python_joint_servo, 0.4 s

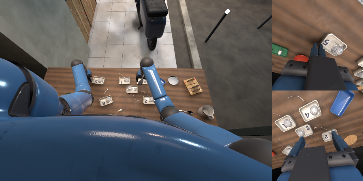R joints -32 21 78 0 -99 32, 491 40 961, 0 0 -100, 0 -100 0, 94. L joints 38 21 59 0 -80 -9, 453 505 858, 0 0 -100, 49 -87 0, 8. Torso joints 833. Base. Camera 87 13 1734, 38 8 -92, 22 -98 0
right.servo_j([-0.556, 0.367, 1.361, 0.000, -1.728, 0.556])
right.gripper.move(0.094)
left.servo_j([0.662, 0.371, 1.029, 0.002, -1.403, -0.154])
left.gripper.move(0.008)
torso.move(0.833)
base.move(0.000, 0.000, 0.000)

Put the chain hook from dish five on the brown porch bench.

left.servo_j([0.728, 0.377, 1.012, 0.004, -1.391, 0.070])
left.gripper.move(0.005)
